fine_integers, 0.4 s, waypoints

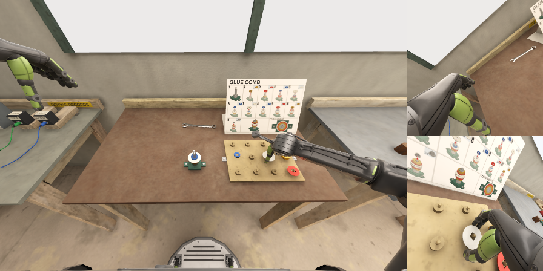R 492 -318 21, 2 1 -100, 81 -58 1, 60, tips 15 8 125, 24 82 125, 6 83 126, -10 41 66, -22 39 60. L 433 391 381, 0 0 -100, -100 0 0, 96, tips 15 12 123, 21 -106 124, 4 -106 125, -13 -107 122, -28 -104 102. Base. Head 0 46. Camera 103 1 562, 70 0 -72, 0 -100 0
49226,-31773,2093,27923,14327,268,5961,1517,785,12470,2370,8202,12528,619,8290,12568,-1040,4064,6570,-2164,3932,5982,43340,39149,38083,22202,-22180,1,9600,1507,1202,12308,2109,-10566,12423,400,-10620,12530,-1253,-10691,12154,-2812,-10437,10222,0,0,0,10,8006

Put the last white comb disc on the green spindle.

49222,-31782,2121,27923,14327,269,3978,1517,1085,12470,2378,7807,12584,617,7569,12527,-1048,4078,6520,-2135,3943,5988,43343,39133,38086,22209,-22188,8,9600,1507,1202,12308,2109,-10566,12423,400,-10620,12530,-1253,-10691,12154,-2812,-10437,10222,4,-22,0,18,8004
